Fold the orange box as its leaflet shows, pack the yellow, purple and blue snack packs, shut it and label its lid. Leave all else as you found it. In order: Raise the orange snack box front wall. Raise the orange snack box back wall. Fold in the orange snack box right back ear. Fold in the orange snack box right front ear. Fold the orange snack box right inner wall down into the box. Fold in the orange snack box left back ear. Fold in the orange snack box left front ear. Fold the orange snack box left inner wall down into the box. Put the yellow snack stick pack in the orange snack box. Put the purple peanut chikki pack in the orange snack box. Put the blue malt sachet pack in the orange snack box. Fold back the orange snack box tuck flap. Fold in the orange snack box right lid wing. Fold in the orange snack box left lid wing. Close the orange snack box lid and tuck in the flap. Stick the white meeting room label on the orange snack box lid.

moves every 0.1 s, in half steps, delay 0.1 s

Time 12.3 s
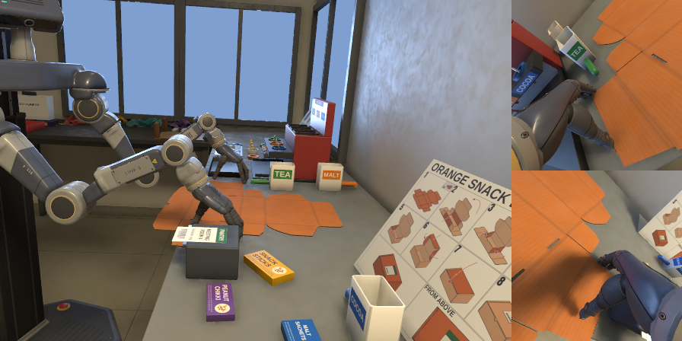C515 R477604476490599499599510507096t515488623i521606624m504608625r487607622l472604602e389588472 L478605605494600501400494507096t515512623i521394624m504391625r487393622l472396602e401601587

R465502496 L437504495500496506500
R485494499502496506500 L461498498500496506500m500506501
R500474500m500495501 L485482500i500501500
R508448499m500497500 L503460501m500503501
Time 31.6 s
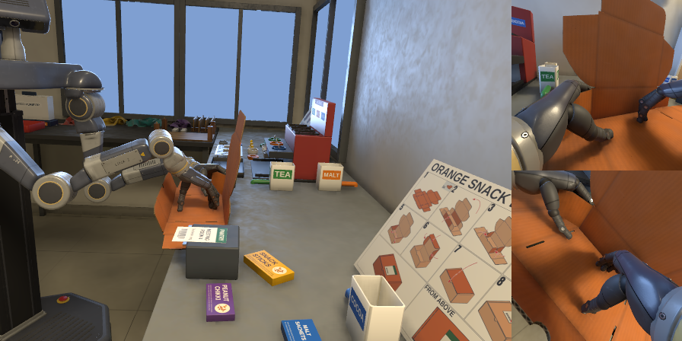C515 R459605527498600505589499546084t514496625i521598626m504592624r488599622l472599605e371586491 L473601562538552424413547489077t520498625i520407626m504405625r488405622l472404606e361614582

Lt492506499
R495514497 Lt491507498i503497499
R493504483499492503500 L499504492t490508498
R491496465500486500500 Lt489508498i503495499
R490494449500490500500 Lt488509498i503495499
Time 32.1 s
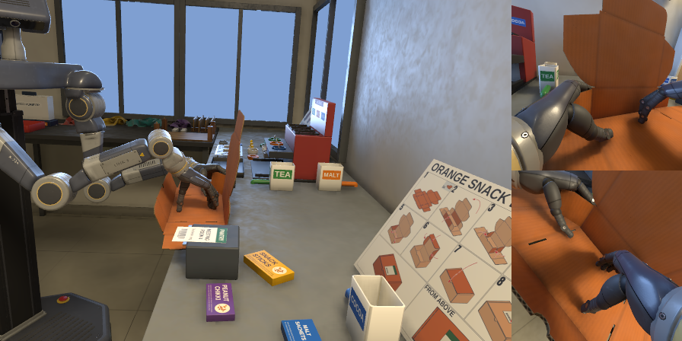C515 R459605525498600505587499549086t515496625i521598626m505597625r488599622l472599605e371587490 L473601561538552423412547489076t519498625i520408625m504405625r488405622l472404606e361614582

R487494445t500501500 Li503494499
R484496455t500499499i500501499 Lt487509498
R483498466 Lt486510497
R483498480500504500500
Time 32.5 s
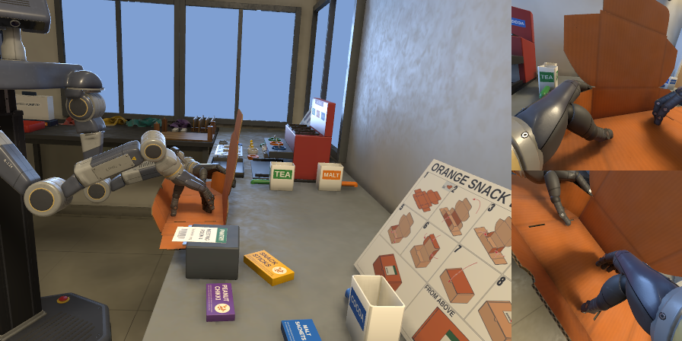C515 R456604514498600505586499552087t515496624i521598625m504598625r488599622l472599605e369589484 L473600561538552423413547489078t519498625i521406625m504405625r488405622l472404606e361614582

R481500493500506500500i500501500 Lt485511496i502495499
R481500500500508500500 Lt484511496
R484498501t500499500 Lt484512496
R494492502501504502500 Lt483511496
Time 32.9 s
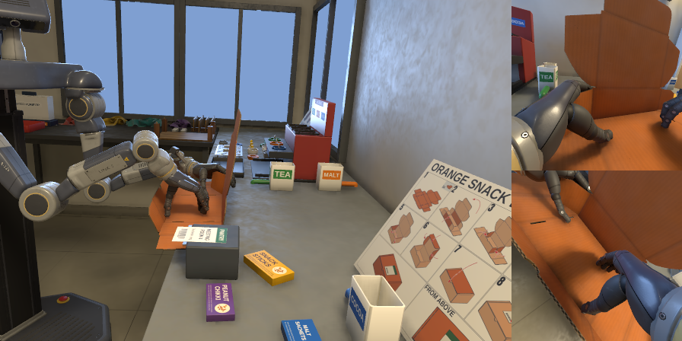C515 R452604513499600505588499548087t515497624i521599625m504598625r488599622l472599605e366592484 L473600560538552423413547488080t518500624i522404625m504405625r488405622l472404606e361614582

R506482500t500498500 Lt483511496
R515470501 Lt482511496
R520464502
R513476500 Li501497500
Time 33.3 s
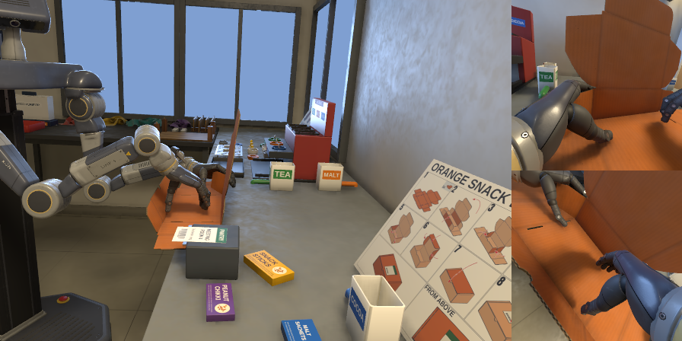C515 R455600513498600506588499547089t515495624i521599625m504598625r488599622l472599605e368590485 L473600560538551423412547488080t518500625i521404625m504405625r488405622l472404606e361614582

Lt481510495
Li501498500
hold
L496512501505500494500t480509495i502500500
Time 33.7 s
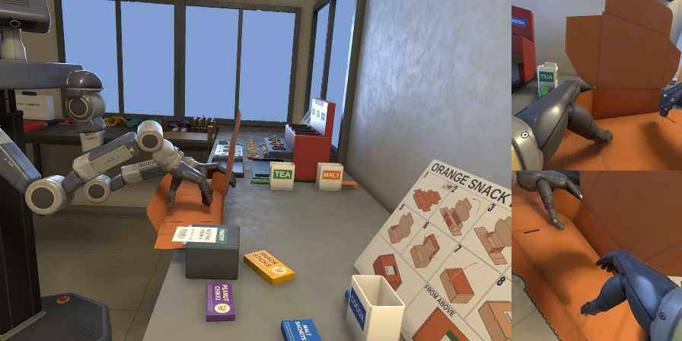C515 R456598513498600506588499547089t515495624i521599625m504598625r488599622l472599605e370587485 L473600560538551423412547488082t517500624i521403625m504405625r488405622l472404606e361614582

L494512500505500490500i502501500
L494512500506502486500t480508495
L494514500507502483500i502500499
L494516500506500486500t479508494
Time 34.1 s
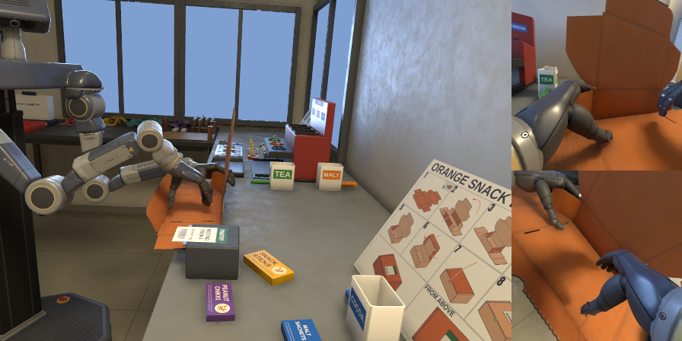C515 R456598513498600506588499547089t515495624i521599625m504598625r488599622l472599605e370587485 L473599560541548423416553488079t519499624i521406626m504405625r488405622l472404606e359614582

L496516499505500490500t479509495
L499516498506500492500t480511494
L500516500t482512495i502496499
hold
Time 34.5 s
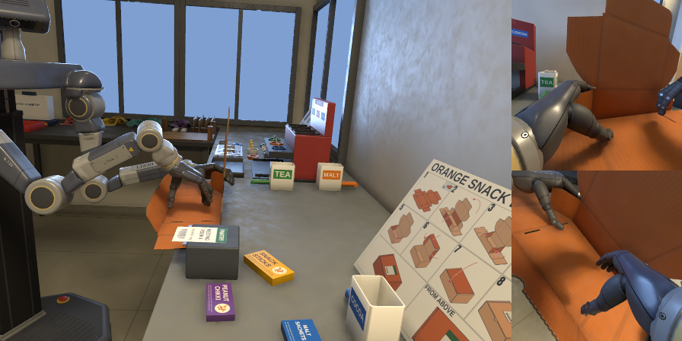C515 R456598513498600506588499547089t515495624i521599625m504598625r488599622l472599605e370587485 L472600561543547423418556488077t520498624i521407625m504405625r488405622l472404606e358614582

R500502506 Lt482512495i503495499
R501514542500498500500 L499514498506498498500t483513495
R500528573498496501500 L501512496506498500500t485513495
R500532567 L501512496504500501500t486513496i502495500
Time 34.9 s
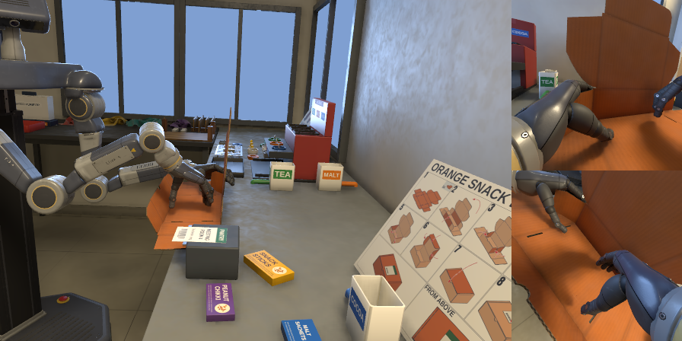C515 R456600519498600505588499548089t515495624i521599625m504598625r488599622l472599605e370587486 L472600561543548423417555488078t521499624i521406625m504405625r488405622l472404606e358614582

R500528540 L500510494504502501500t488513496
R499526515501500502500 Lt490512496
R499524503501500504500 L498508492504500501500t490512496
Li503498499
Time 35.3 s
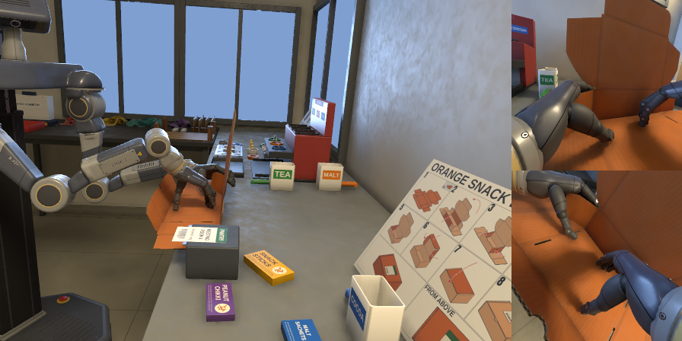C515 R457605527498600505588500548088t515495624i521599625m504596624r488599622l472599605e370588490 L473601561541549423415552488081t521500623i520404626m504405625r488405622l472404606e359614582

R495518497m500503501
Rm501503502 Lt490512497i504498499
Rt500501500m501504502
Rm501505502 Lt492497501i501506500m500507500r500508500l501506502
Li501515500m500512500r499515500l497505502
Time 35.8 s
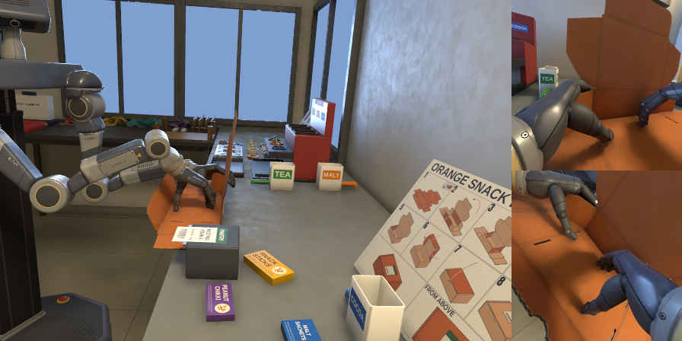C515 R457605527499600506588499548088t515495624i521599625m504596624r488599622l472599605e369588490 L473601560541549423415551487079t521500623i520407626m504405625r488405622l472404607e359614582

Rm501506502 Li503515500m500512500r499514500l497505502
Rm501506502 Li504515499m500511500r500512500l498504501
Li504515498m500510500r501509500
Rm501507502 Li503514498m500510500l501503500
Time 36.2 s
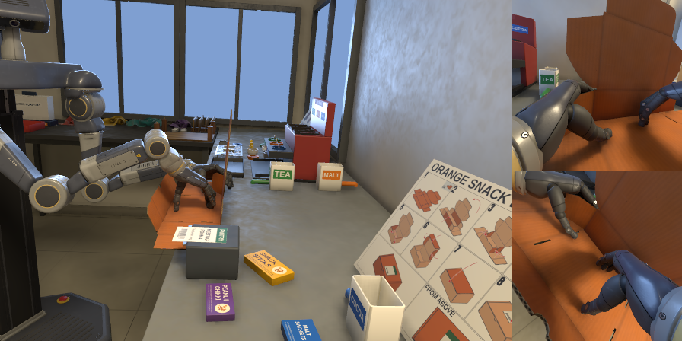C515 R457605527499600506588498548087t515495624i521599625m504596625r488599622l472599605e369588490 L473600561542549424416552488062t518496624i522420625m504418625r487421622l469410609e359614582

Rm501508501 L497504490i502510499m500507500l501504500
Li501506500l501505500
Rm501509501
Rm501510501
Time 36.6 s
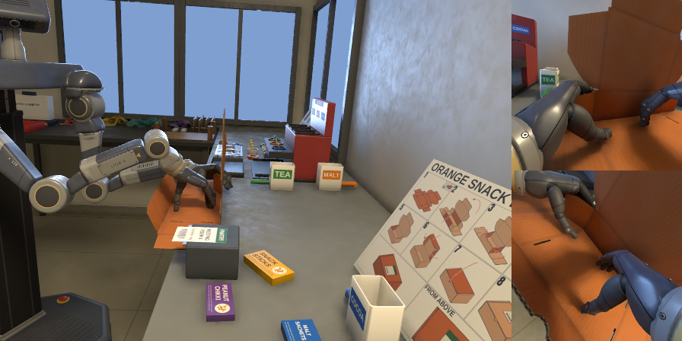C515 R457605527499600506588498548087t515495624i521599625m504596626r488599622l472599605e369588490 L473600561542549424416553487053t517496624i524426625m504428625r488427622l471417609e359614582

hold
Rm501510500
Rm501511500
hold
L499508490504504505500
R496516499m501511500 L499510490504504511500
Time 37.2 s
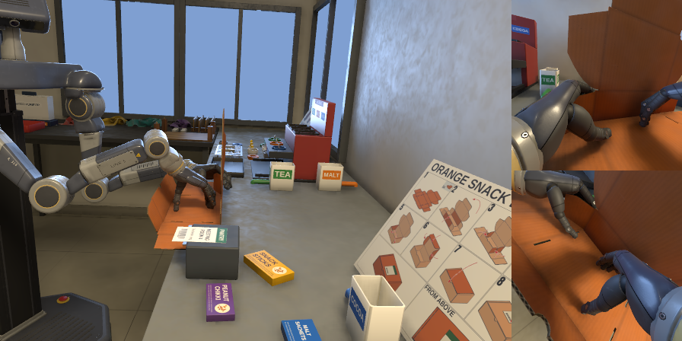C515 R457605527499600506588498548088t515495624i521599625m504597625r488599622l472599605e369589490 L473600561542549424416553487053t517495624i524426625m504429625r488427622l471418609e359614582

R496498499498498507500 L501512491502502514500
R496480495499500504500 L500514494502502512500i500506499l502505500
R500468475502504499500 L498512494502500508500i500508499
R503466449504510499500m499494500
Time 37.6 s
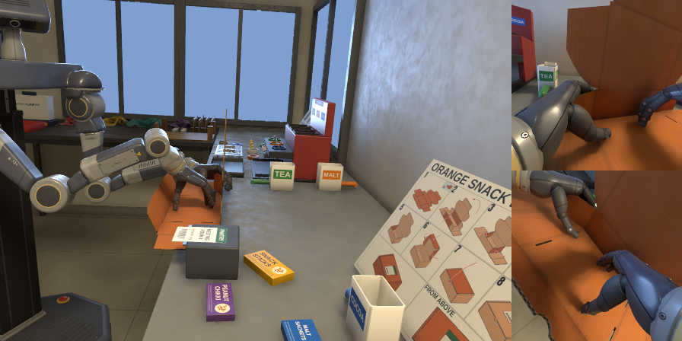C515 R456604526498600505588500548093t515495624i521599625m505608626r488599622l472599605e370588490 L474601560537552423412546488052t517495624i525428625m504429625r488427622l471419609e361614582

R505480423506516498500m499491500 L496510495i500508499
R508492405506520498500 Lt495502500i500508499
R508500394508522498500m500496500 Li500508499
R510500392508522498500
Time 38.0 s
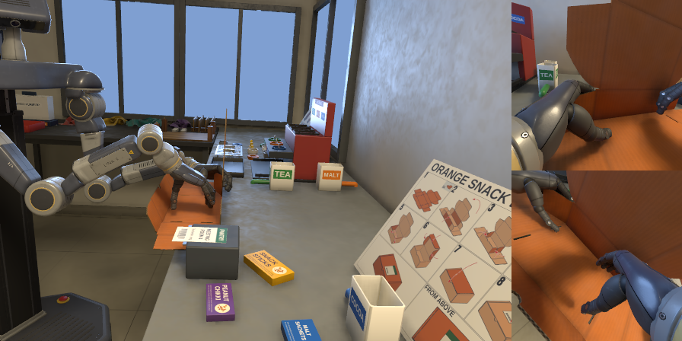C515 R458599511500600509593496538089t515496624i521599625m504600626r488599622l472599605e369589485 L474601560537553424412545488051t518496624i526430625m504429625r488427622l473422609e361614582

R510500392508522498500
R508500393508522498500
R508500393508524499500
R508500401508522498500
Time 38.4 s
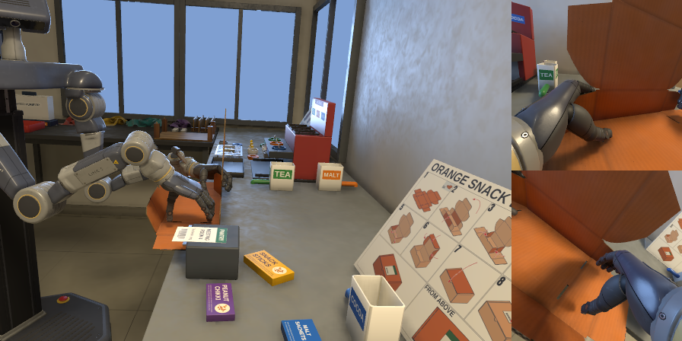C515 R460599488504599515597493521088t515496624i521599625m504599626r488599622l472599605e367590477 L474601560537553424411545488051t518497625i527432625m504429625r488427622l473422609e361614582

R505500437506514498500
hold
hold
hold
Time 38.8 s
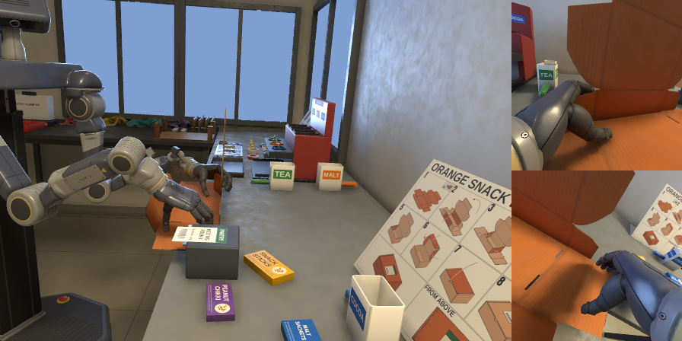C515 R462599474507598519599491510088t515496624i521599625m504599626r488599622l472599605e367589473 L474601560537553424411545488051t518497625i527432625m504429625r488427622l473422609e361614582

hold
hold
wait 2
R532502502
R563502505
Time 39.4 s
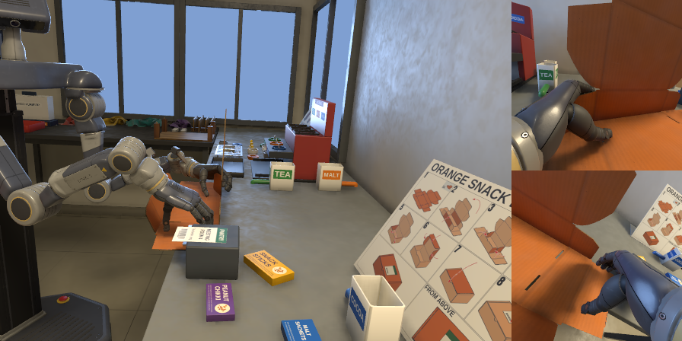C515 R462599474506598519599492510088t515496624i521599625m504599626r488599622l472599605e367589473 L474601560537553424411545488051t518497625i527432625m504429625r488427622l473422609e361614582

R561498514
R541498525
R516498537
R489498545499498498500
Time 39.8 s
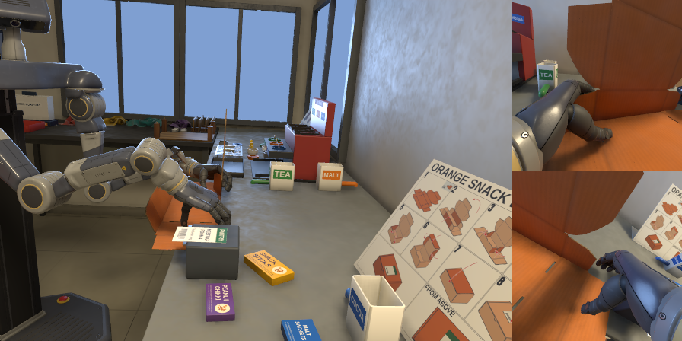C515 R473600477506598519599492510088t515496624i521599625m504599626r488599622l472599605e374581474 L474601560537553424411545488051t518497625i527432625m504429625r488427622l473422609e361614582

R464500532497494497500
R446500515496488495500
R440502509496484495500
R441502512496480495500
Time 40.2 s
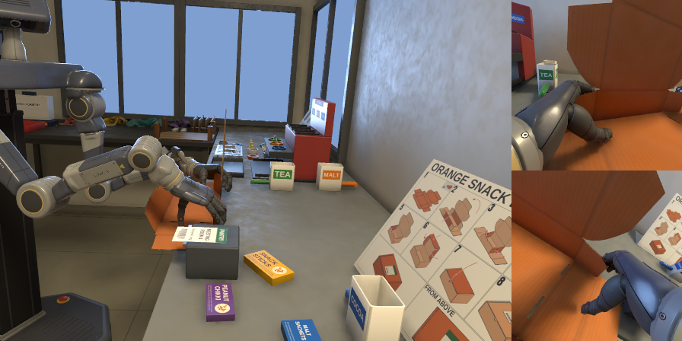C515 R467600484508598517598490515089t515496624i521599625m504599626r488599622l472599605e370587476 L474601560537553423411545488051t518497625i527433625m504429625r488427622l473422609e361614582

R450502527496480493500i500499501
R458502539494480494500
R471502547494478494500
R485502553496478495500i501498500 Li499503499
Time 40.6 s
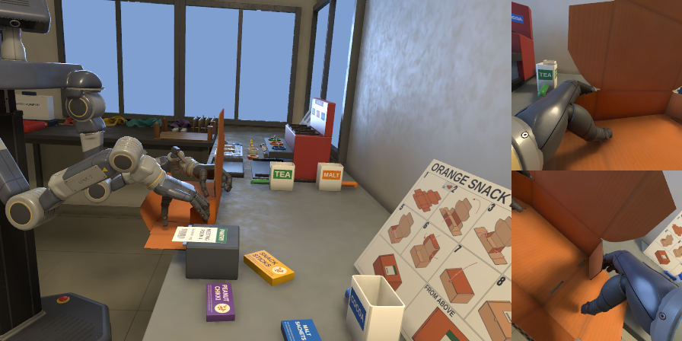C515 R456600490511598514594485531089t515496624i520600626m504599626r488599622l472599605e362595478 L473601560537553423411545489050t518497625i526434625m504429625r488427622l473422609e361614582

R502500558496482495500 Lt494501500
R513500561494490495500
R523500564491514497500
R528498562491532499500
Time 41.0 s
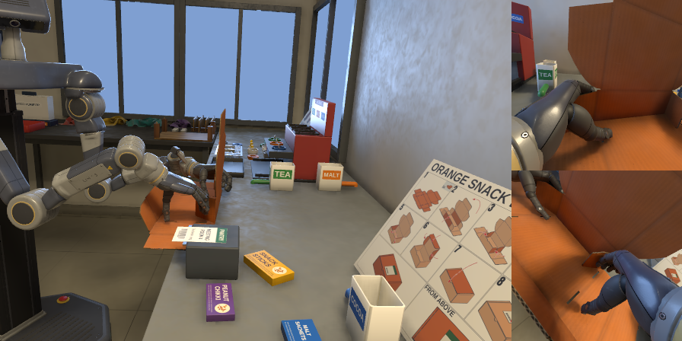C515 R457601503513599511590484540087t515496624i521597626m504598626r488599622l472599605e363595482 L474601560537553424411545488051t518497625i526433625m504429625r488427622l473422609e361614582

R519496540495526497500i500501500
hold
Rm500502499
hold
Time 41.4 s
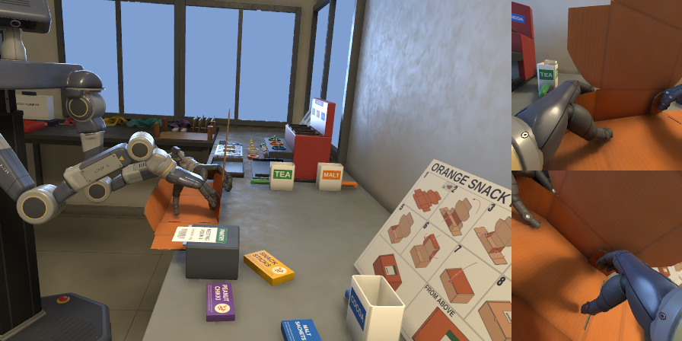C515 R460601510515599506595484527087t515495624i521598626m504597626r488599622l472599605e364594485 L474601560537553424411545488051t519497625i526433625m504429625r488427622l473422609e361614582

hold
Rm500502500
Rm500502500
R499498498
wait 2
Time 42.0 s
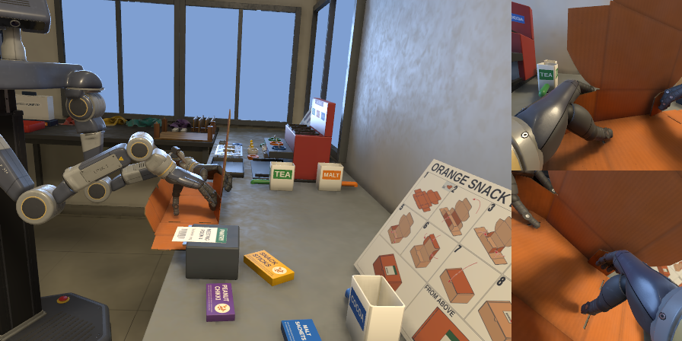C515 R461600509515599506595484527088t515495624i521598626m504598625r488599622l472599605e364594485 L474601560537553424411545488051t519497625i526433625m504429625r488427622l473422609e361614582

Rm499502500
hold
R489498478503490501500
R472496444507474502500
R466496420509476503500
R476496417510496505500m501500500
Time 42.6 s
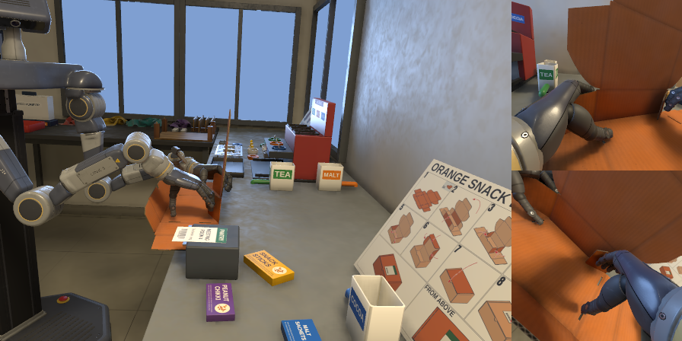C515 R458600504514599509592484535089t515495624i521598626m504600625r488599622l472599605e363595482 L474601560537553424411545488051t519497625i526433625m504429625r488427622l473422609e361614582

R490496421508510506500m501499500
R502498422504508505500
R500500416500496500500m500499500
R486500410498482494500
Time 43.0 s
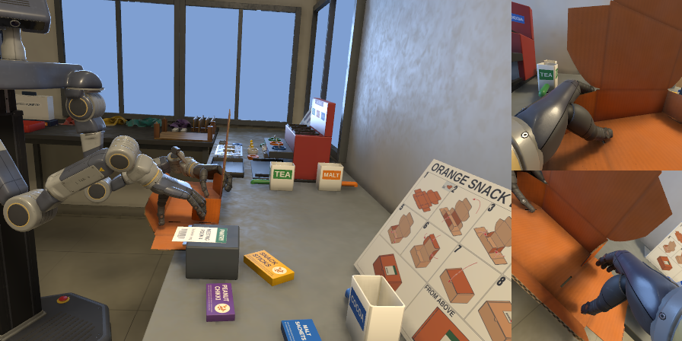C515 R455600487511598515593485534089t515495624i521598626m504599625r488599622l472599605e362595476 L474601560537553424411545488051t519497625i526433625m504429625r488427622l473422609e361614582

R465504417500474487500
R447510433503472482500
R428518452509472476500
R412524467514472472500
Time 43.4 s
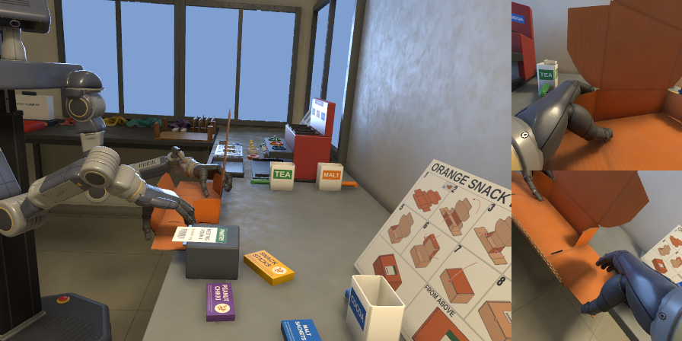C515 R447601468518597518583475551088t515495624i521598626m504599625r488599622l472599605e355598468 L474601560537553424411545488051t519497625i526433625m504429625r488427622l473422609e361614582

R404528482518474471500
R408528494519476473500
R428522512514482479500
R458512534509488489500
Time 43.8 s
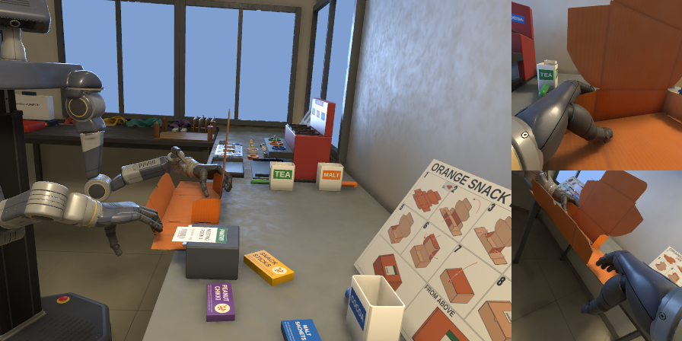C515 R428606465533588535564452559088t515495624i521598626m504599625r488599622l472599605e340607471 L474601560537553424411545488051t519497625i526433625m504429625r488427622l473422609e361614582

R500498546
R541484544499494504500
R562476537498494507500
R562476537499494509500
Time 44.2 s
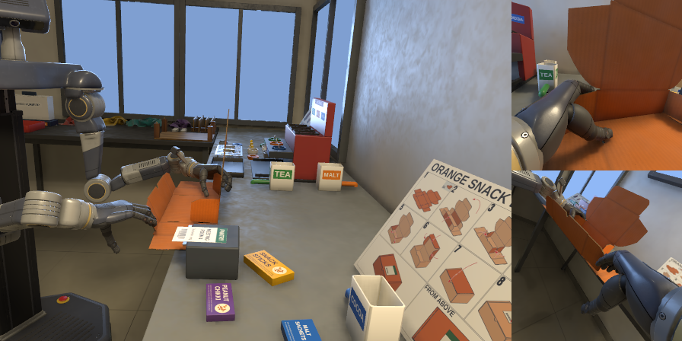C515 R429605473534586538561449561087t515495624i521597626m503598625r488599622l472599605e341607473 L473601560537553424411545488051t519497625i526433625m504429625r488427622l473422609e361614582

R553480540497494511500i499502499
R542480547497492511500
R528484556497494511500i499503499
R515488560499494511500
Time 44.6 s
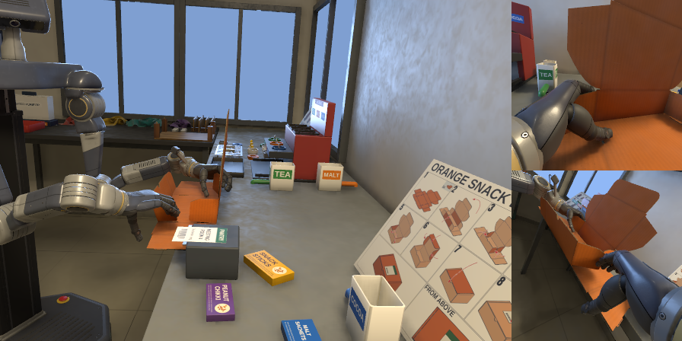C515 R441601483524589539561455565087t515495624i521597625m504599625r488599622l472599605e353600471 L474601560537553424411545488051t519497625i526434625m504429625r488427622l473422609e361614582

R498492559499494511500i500503500
R481494559497494509500i501503500
R463498556492498509500
R450502547487506511500
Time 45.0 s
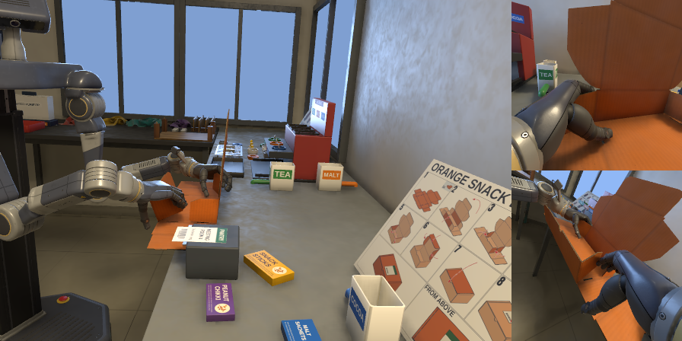C515 R439599496515591537562462569089t515495624i520600625m504599625r488599622l472599605e353601475 L474601560537553424411545488051t519497625i526434625m504429625r488427622l473422609e361614582

R455504535486506509500
R478502516i501500500
Ri501499500
hold
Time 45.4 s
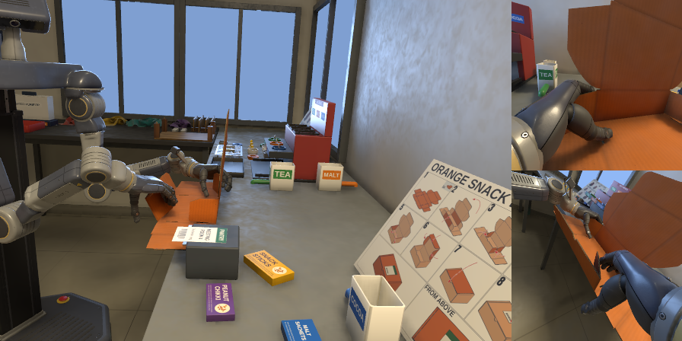C515 R432600502512595530565470569089t515495624i521600625m504599625r488599622l472599605e350604477 L474601560537553424411545488051t519497625i526434625m504429625r488427622l473422609e361614582

Ri501499500
R504492492503500497500
R514478477511500494500
R519464460514500491500i500499500
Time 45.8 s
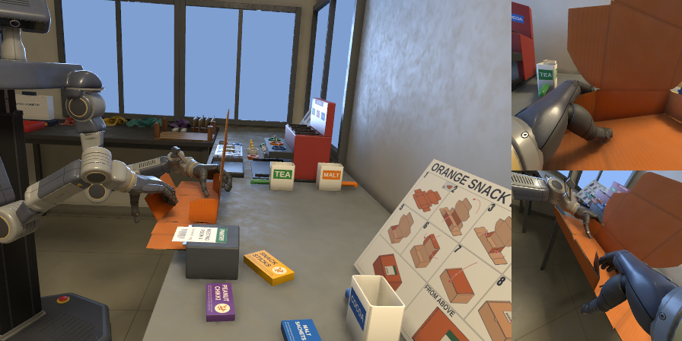C515 R433599500513594532565467569089t515495624i521599625m504599625r488599622l472599605e351603476 L474601560537553424411545488051t519497625i526434625m504429625r488427622l473422609e361614582

R518458450511500488500
R509460443506502487500
R499470437505506488500
R495492432508506487500
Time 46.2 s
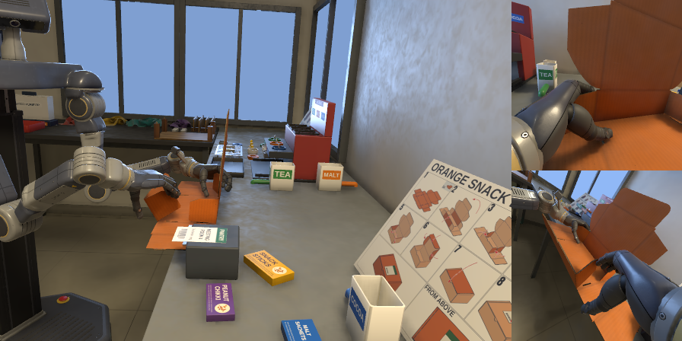C515 R437590489521590539563457565088t515495624i521598625m504599625r488599622l472599605e354600471 L474601560537553424411545488051t519497625i526434625m504429625r488427622l473422609e361614582

R497516425512504484500
R493534425515504482500
R483540428521506479500
R470548432527508473500
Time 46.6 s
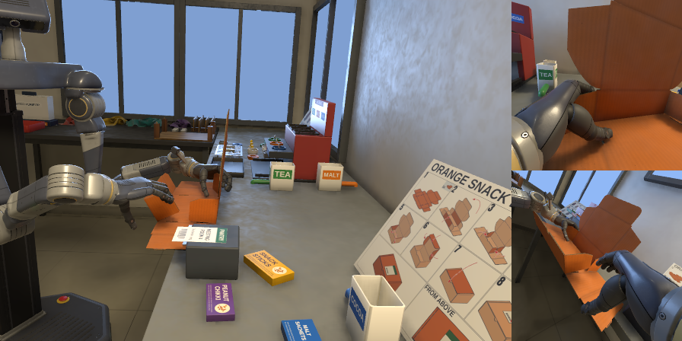C515 R436594473534582546559443558088t515495624i521598625m504599625r488599622l472599605e348603469 L474601560537553424411545488051t519497625i526434625m504429625r488427622l473422609e361614582

R455556437534508468500
R451568444534506468500
R461580456527506473500
R480590471519504481500
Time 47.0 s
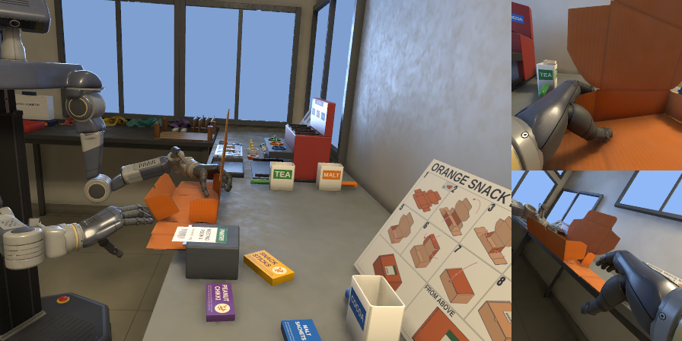C515 R427607461554558561545419538088t515495624i521598625m504599625r488599622l472599605e339608472 L473601560537553424411545488051t519497625i526434625m504429625r488427622l473422609e361614582

R501600485512502490500
R522590495
R534564500499500498500
R538530501
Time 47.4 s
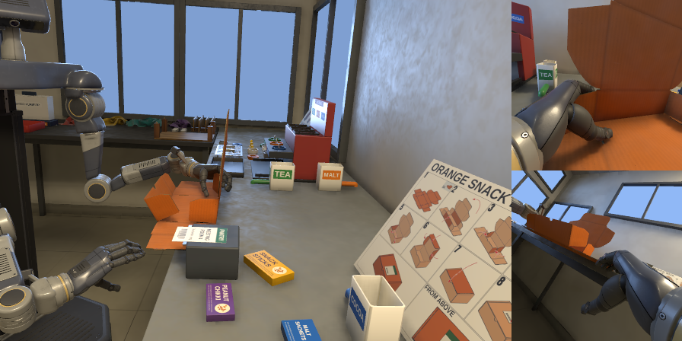C515 R429626458558549564539413531088t515495624i521598625m504599625r488599622l472599605e343605467 L474601560537553424411545488051t519497625i526434625m504429625r488427622l473422609e361614582

R538500501
R531466499
R515434495
R504414499
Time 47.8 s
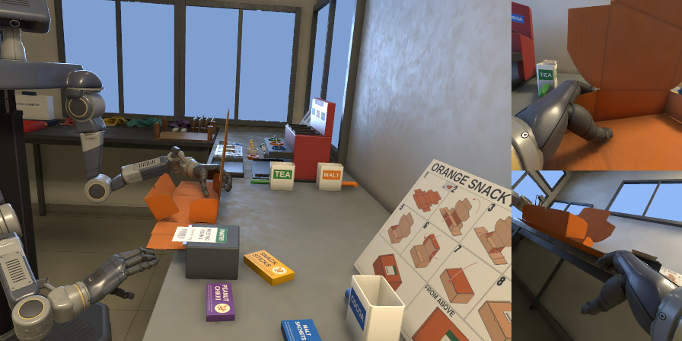C515 R436625457558549564539413531088t515495624i521598625m504599625r488599622l472599605e348602465 L474601560537553424411545488051t519497625i526434625m504429625r488427622l473422609e361614582

R497404511499500503500
R496402528497498503500
R496400545495498504500
R495412558497498505500
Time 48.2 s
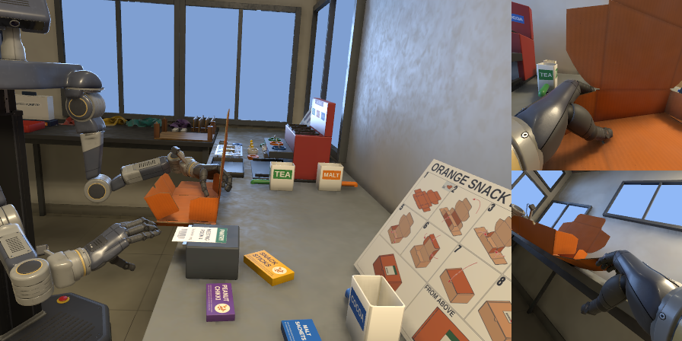C515 R436603461557552563541415533088t515495624i521597625m504599625r488599622l472599605e345605471 L474601560537553424411545488051t519497625i526434625m504429625r488427622l473422609e361614582

R495430563502502508500
R493450563506506511500i500502500
R493462563508510512500
R494474561508512512500i500503500
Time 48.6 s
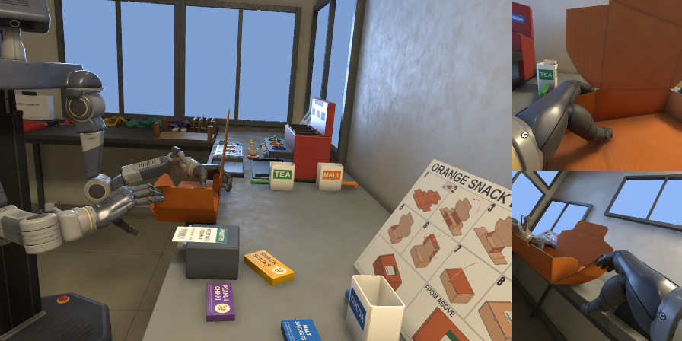C515 R435590472555555563546417532087t515495624i521597626m504599625r488599622l472599605e342607476 L474601560537553423411545488051t519497625i526434625m504429625r488427622l473422609e361614582

R494482559510512512500
R494488554509512510500
R496492552509514508500
R496496547509516508500
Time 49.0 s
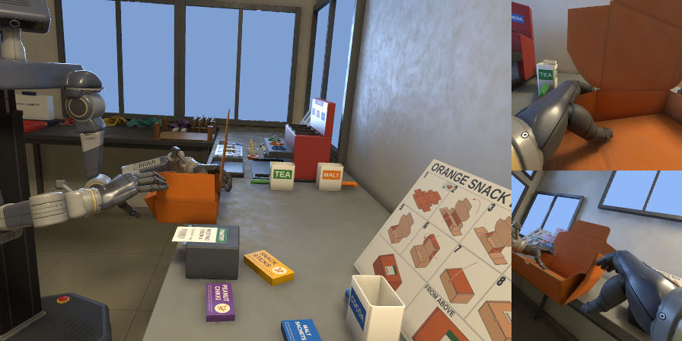C515 R434586485556556561556420521089t515495624i521599626m504599625r488599622l472599605e334611482 L474601560537553424411545488051t519497625i526434625m504429625r488427622l473422609e361614582

R498500545511516507500
R498502534508512504500i500500499
R497500518
R499500504
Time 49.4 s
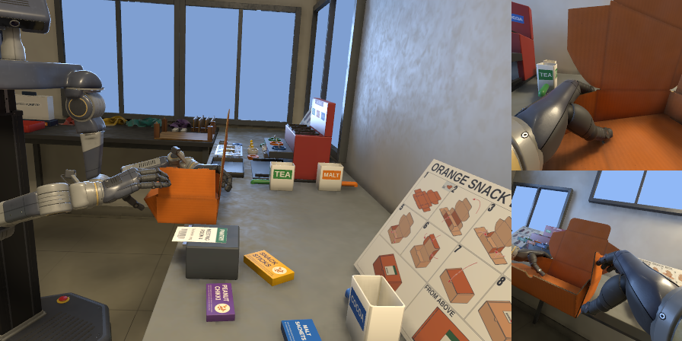C515 R434585495560554559562422509089t515495624i521600625m504599625r488599622l472599605e325613486 L474601560537553424411545488051t519497625i526434625m504429625r488427622l473422609e361614582

Ri501499500
hold
Ri501498501
R498500501
R499500503
Ri500498501
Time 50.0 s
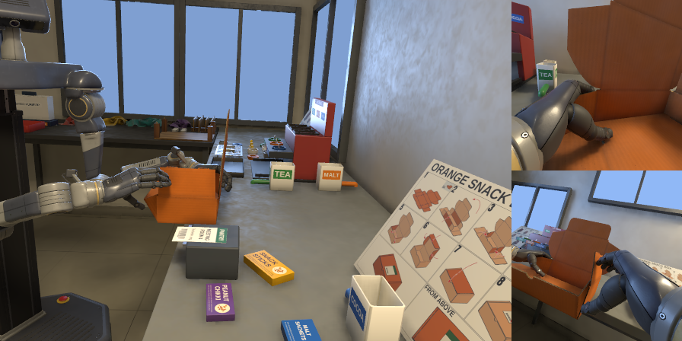C515 R434585495560554559562422509089t515495624i521600625m504599625r488599622l472599605e326613486 L474601560537553424411545488051t519497625i526434625m504429625r488427622l473422609e361614582

hold
hold
R497500516502506514500i500498500
R495498529505512528500
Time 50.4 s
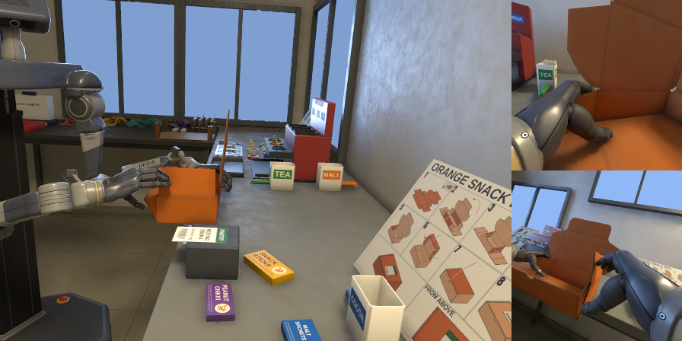C515 R434585495560555558563423509088t515495624i521599626m504599625r488599622l472599605e326613486 L474601560537553424411545488051t519497625i526434625m504429625r488427622l473422609e361614582

R498496532505514528500
R505496528503512522500
R519494519i501499500
R534494514496500501500
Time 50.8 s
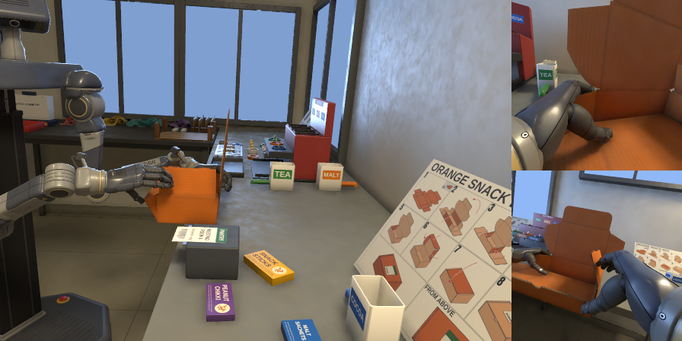C515 R435584501554564555576435499088t515495624i520597625m504599625r488599622l472599605e327613487 L474601560537553424411545488051t519497625i526434625m504429625r488427622l473422609e361614582

R543494511494498495500i501500500
R543492511491496492500i501501500
R533496517479490498500
R522498522465482509500
